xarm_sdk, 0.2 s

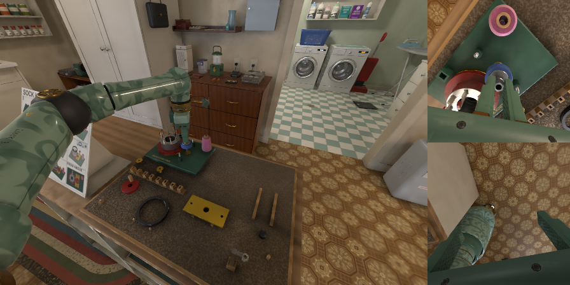R 402 -363 233, -1 0 -100, 0 -100 0, 110. L 616 343 107, 0 -1 -100, -87 -49 0, 12. Base. Camera 198 35 469, 73 33 -60, 41 -91 0
right.set_servo_cartesian([401.8, -363.1, 232.5, -179.9, 0.5, -0.1])
right.set_gripper_position(850)
left.set_servo_cartesian([616.1, 342.8, 106.8, 179.8, -0.3, -60.5])
left.set_gripper_position(95)
base.move(0.0, 0.0, 0.0)

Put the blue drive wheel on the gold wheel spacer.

right.set_servo_cartesian([401.8, -363.0, 232.5, -179.9, 0.5, -0.1])
left.set_servo_cartesian([615.8, 342.4, 89.9, 179.8, -0.3, -60.5])
left.set_gripper_position(0)
base.move(0.1, -0.1, 0.0)
